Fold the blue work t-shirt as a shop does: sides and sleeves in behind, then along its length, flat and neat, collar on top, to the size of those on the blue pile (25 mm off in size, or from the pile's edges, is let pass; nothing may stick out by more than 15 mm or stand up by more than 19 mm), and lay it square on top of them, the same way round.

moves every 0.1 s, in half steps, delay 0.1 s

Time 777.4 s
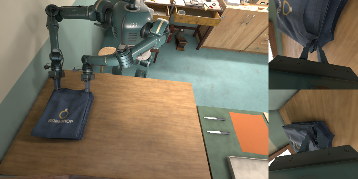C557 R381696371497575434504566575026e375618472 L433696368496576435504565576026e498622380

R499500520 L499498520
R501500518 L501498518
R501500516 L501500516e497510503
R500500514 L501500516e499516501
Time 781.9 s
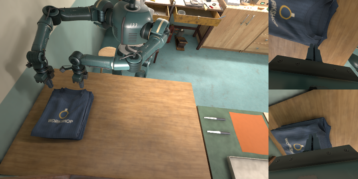C557 R382677362496598482504519598003e385608445 L430675363490598482503519598002e510620370

R503528497 L501532499502500496500
R503528497501500499500 L501532499503500497500
R503528497 L501530499503500494500
R503526497504500499500 L501528499
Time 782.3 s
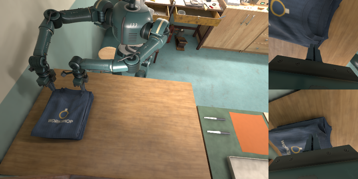C557 R383684361498599484505516599003e386612443 L431684362495599484504516599002e508624372

R501524499 L500526500502502496500
R501522499 L500522497502502496500
R500514500 L500514500
hold
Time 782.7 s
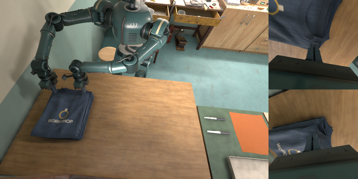C557 R383690361499599486505514599003e388615441 L431690362498599486505514599002e506626374

hold
R500498500501500499500
hold
hold
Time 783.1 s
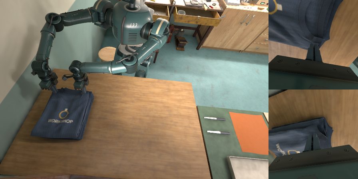C557 R383690361499599486505514599003e388615441 L431690362499599486505514599002e506627374

R500508500 L500506500
R500516500 L501512499
R500518500 L501516499501500499500
R500516500 L500516497
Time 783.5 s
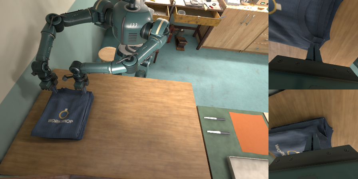C557 R383692361499599487505513599003e388616440 L431691362499599486505514599002e506627374

R500516500 L500514500
R499516501 L500514500
R497516500499502501500 L500516500
R499516499 L500516500
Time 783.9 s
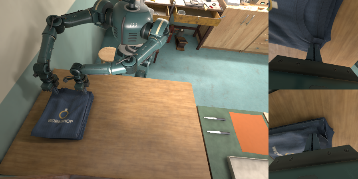C557 R383695361499599487505513599003e388618440 L431695362499599486505514599002e505629375

hold
hold
hold
R500500503 L501500501
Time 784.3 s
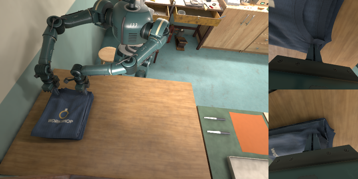C557 R383697361498599486506514599003e388619440 L431697362499599486505514599002e505630375

R500500506 L501500504
R500500508500500497500 L500500506
R500500508 L500500506
R501502507 L501500507
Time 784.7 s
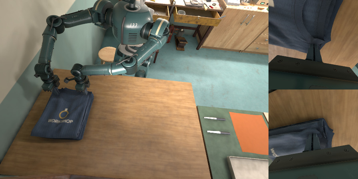C557 R383697362500599486506514599003e387618441 L431697363499599486505514599002e505630375

R500500506 L501500507
R498500507 L500500506
R500500508 L500500506
R501500507500498500500 L500500506
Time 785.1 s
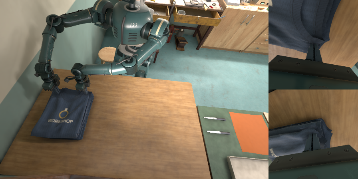C557 R383697363500599486506514599003e387618442 L431697364499599486505514599002e505630375

R500498506 L501500504
L500500503499500499500
hold
hold
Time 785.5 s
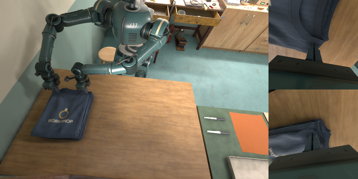C557 R383697365500599486505514599003e386618443 L431697365500599486505514599002e505630375

hold
R501504501 L500502500
R501506501 L500504500501500501500
R500506500 L500506500
R499504499 L500506500
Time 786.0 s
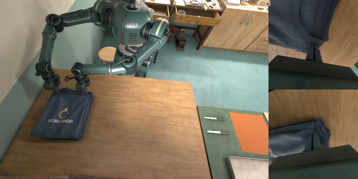C557 R383698365500599486505514599003e386618443 L431697365499599486505514599002e505630375

R500504500 L500504500
hold
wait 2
R500502503 L500502503
R500500506 L501502504
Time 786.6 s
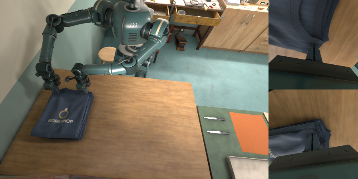C557 R383698365500599486505514599003e386618443 L431698365499599486505514599003e505631375

R500500506 L500502506
R500502506 L500502506
R500502506 L500502506
R498502507 L500502506
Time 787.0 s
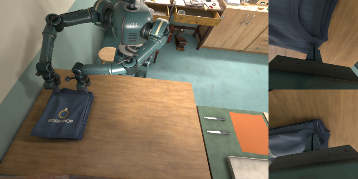C557 R383698366500599486505514599003e385618444 L431698366499599486505514599003e505631375

R500500508 L501500507
R501500507 L501500507
R500502506 L500500506
R500502506 L500502506
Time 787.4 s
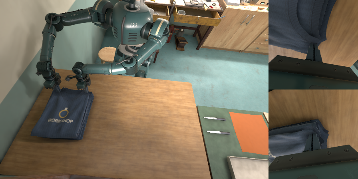C557 R383698367500599486505514599003e384618446 L432698367499599486505514599003e506631375

hold
hold
hold
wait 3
R500502500501502501500
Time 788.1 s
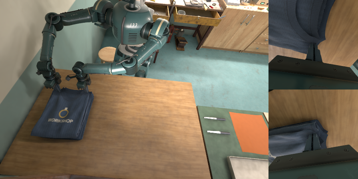C557 R383698368500599486505514599003e384617446 L432698368499599486505514599003e506631375

R500502500508502500500 L499502499508500500500
R500504500517500501500 L499504499517500501500
R501506499521500499500 L500504500521500499500
R500504500521500499500 L500504500518500499500
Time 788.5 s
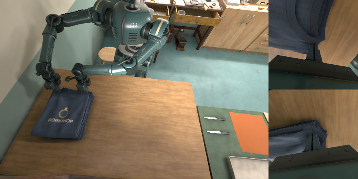C557 R383698368499600494506506600003e386618443 L431698368499600494505506600002e506632375

R500504500513500499500 L500504500513500499500
hold
hold
R500506500
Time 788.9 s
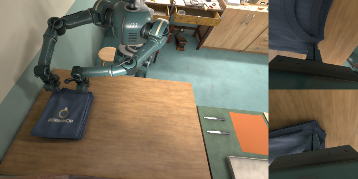C557 R383698368500600502506498600003e390619438 L431698368500600502505498600002e505633376

R500506500501500501500
hold
hold
R500506503
L501506501
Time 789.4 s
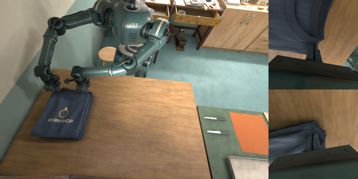C557 R383698368499600502506498600003e390619437 L432698368500600502505498600002e505633376

R500506506 L500504503
R498506507 L501504504
R498506510 L503504506
R497506511 L503504506
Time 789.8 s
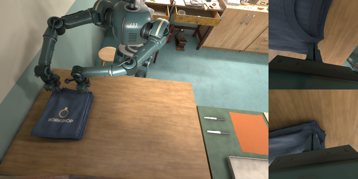C557 R383698368499600502506498600003e389619438 L432698368500600502505498600003e505633375

R497506511 L503504509
R497506514 L502504511
R497504514 L503504509
R497504511 L501504507
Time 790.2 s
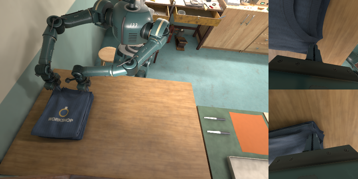C557 R383699370499600502506498600003e388618440 L432698370500600502505498600003e506633375

hold
hold
hold
R499500501 L501498501
R499494501 L501492501
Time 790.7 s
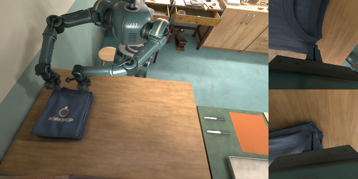C557 R383698371500600502506498600003e387618441 L432698370500600502505498600003e506633375

R499486501 L500486500
R499480501 L500482500
R500478500499500499500 L500478500
R500476500 L500476500
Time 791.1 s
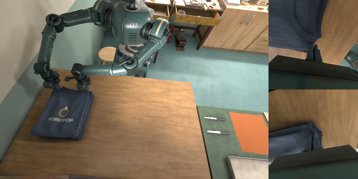C557 R383695372500600502506498600003e387617441 L432695370500600502505498600002e506631374

R500474500 L500474500500502503500
R500470500 L500470500498502507500
R500468500499500501500 L500468500497500508500
R499466501 L500466503498498507500
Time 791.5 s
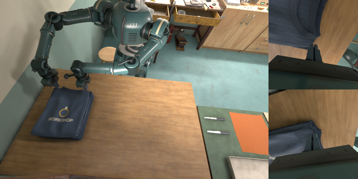C557 R383690372500600502506498600003e386614443 L432690370497600502506499600002e508629372

R498464504500500503500 L500462503500500508500
R500460506500500503500 L500458503500500508500
R498456504 L501456504500500508500
R498454504499498501500 L498452507500500508500
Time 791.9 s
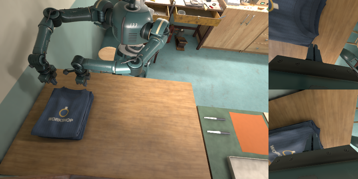C557 R382681372498600501506499600003e385610445 L432680371490600501505500600002e512625369

R498450507497498503500 L498450507498500507500
R498448507 L501448507498500507500
R498446507 L501444507500500508500
R498444507499500501500 L501442507500500508500
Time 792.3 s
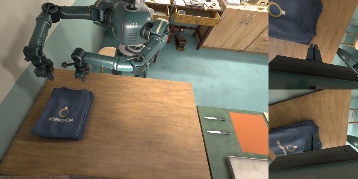C557 R382670374497600499505501600003e384605448 L432669372484599500505501600002e515620367

R498440510 L500438508500500508500
R497436511500502503500 L498434510498500507500
R498434510 L500432511498498507500
R498432510499500501500 L500430511498500510500
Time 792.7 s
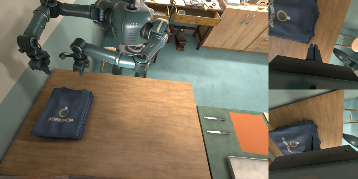C557 R381658376495600499505502600003e384599451 L432657374479598499505502600002e517614366

R497430511e505466514 L501426510498500510500
R497426511499500501500 L500422511500500508500
R497424511500500503500 L500422511498500507500
R497426511 L500424511498500507500
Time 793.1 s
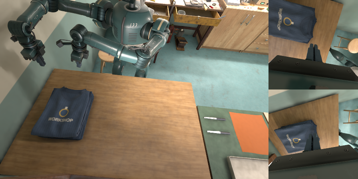C557 R381641378494600497506503600003e385592454 L432638377471596498504504600002e519606366

R498454507499500501500 L500454508
L500484503
hold
hold
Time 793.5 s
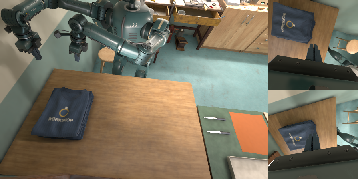C557 R380632379493600497505504600003e386589455 L432630378469595497504504600002e519601367

hold
hold
L502512470498492507510
L505524444497482511500
L508530432495478513500
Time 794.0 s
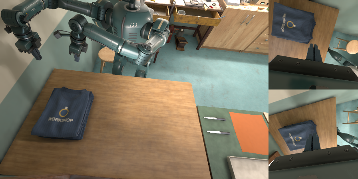C557 R380633379493600497505504600003e386589455 L432631376467594496502505600004e520602367

L506530434495480513500
L506530437497480514500
L505532438497480514500
L505532438494480514500
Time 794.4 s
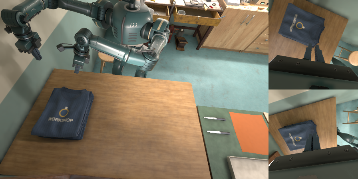C557 R380633379493600497505504600003e386589455 L433637363460591489488507599012e528607362

L503532439494478514500
L502530441495478513500
L502534441495480513500
L502534441497480514500
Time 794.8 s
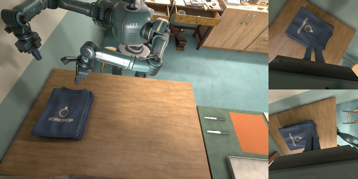C557 R380633379493600497505504600003e386589455 L434644350454586479471508595012e533612360

L502534443497480514500
L500534445494478514500
L499536446494480514500
L499534446497484511500
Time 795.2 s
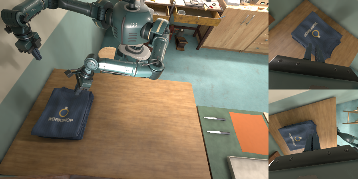C557 R380633379493600497505504600003e386589455 L435652336449579467454507589012e537618359

L499534446497486508500
L497538448498488507500
L496538449498488507500
L497538450496488507500
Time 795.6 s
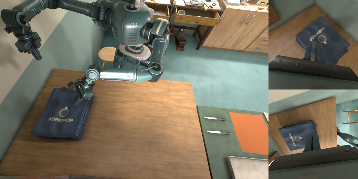C557 R380633379493600497505504600003e386589455 L434659326448575460445506584012e536624359

L496536452496490507500
L496538452497490508500
L496540452497488508500
L494542453498488507500
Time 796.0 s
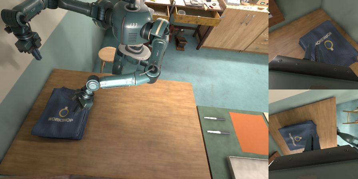C557 R380633379493600497505504600003e386589455 L433668313447571454438504578012e534629360

L493540454498490507500
L493540454497490508500
L494542456497488508500
L493542457498488507500
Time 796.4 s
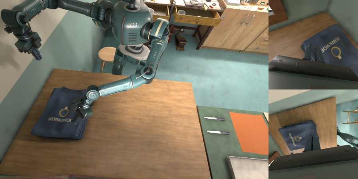C557 R380633379493600497505504600003e386589455 L432676304447568449432502573012e529634362

L493540460497490506500
L495524477498494504500
L499508493
L501498499499498501500
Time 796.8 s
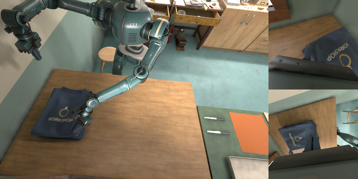C557 R380633379493600497505504600003e386589455 L431685295448565444426500568012e521638366

L500500500
hold
hold
L497504500
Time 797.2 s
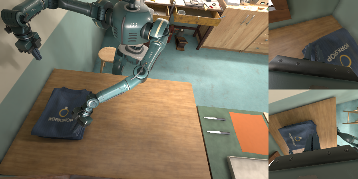C557 R380633379493600497505504600003e386589455 L431685295448564443426500567012e521638366

L497508500
L496510501
L496510501
L496510501
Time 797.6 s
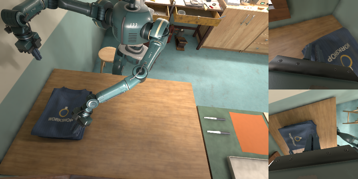C557 R380633379493600497505504600003e386589455 L430687295448564443426500567012e520639367

L497512500
L497512500500502497500
L499512499
L500512500500500500500
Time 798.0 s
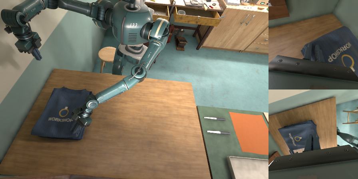C557 R380633379493600497505504600003e386589455 L429689295448564444426500567012e518640369

L500512500
L500512500
L500510500
L500510500
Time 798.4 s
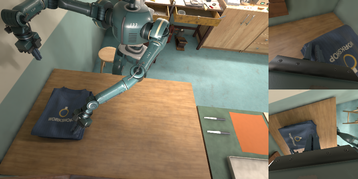C557 R380633379493600497505504600003e386589455 L429692295448564444426500567012e517641370

L500510500
L499510501
L500510500
L501510499
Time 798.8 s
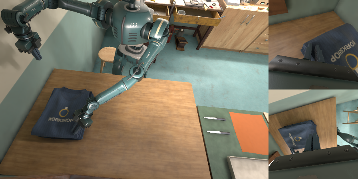C557 R380633379493600497505504600003e386589455 L429694295448564443426500568012e516642370

L503510500
L501510501
L500508500
L500506500
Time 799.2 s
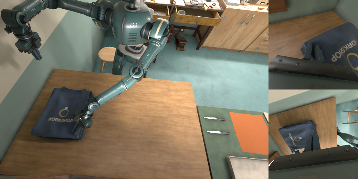C557 R380633379493600497505504600003e386589455 L430696295448564443426500568012e516643371

hold
hold
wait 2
L503494500
L503484500
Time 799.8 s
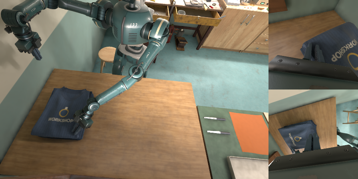C557 R380633379493600497505504600003e386589455 L429696295448564443426500568012e515643371

L500476500
L500474500
L499472501
L501472501
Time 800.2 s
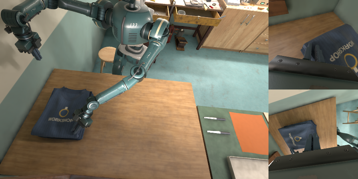C557 R380633379493600497506504600003e386589455 L430692295448564444426500567012e518641369

L501472501
L501472501
L503470506501500499500
L507470513501502499500
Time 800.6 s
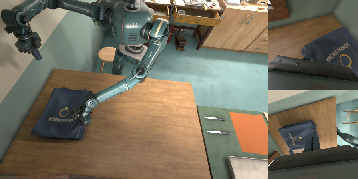C557 R380633379493600497505504600003e386589455 L430686296448564443426500567012e520638367

L512468522
L520466528501502499500
L524464538
L527464543501502499500
